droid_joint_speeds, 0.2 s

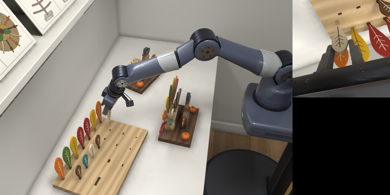R joints -18 74 33 -11 54 31, 763 198 150, 36 -5 -93, 14 99 1, 33. Torso joints 577. Base. Camera 377 1083 1096, 17 -72 -68, -97 -23 0

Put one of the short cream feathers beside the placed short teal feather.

[0.34, -0.34, 0.48, 0.23, -0.26, -0.34, 0.80, 0.000, 0.000, 0.000, 0.00]
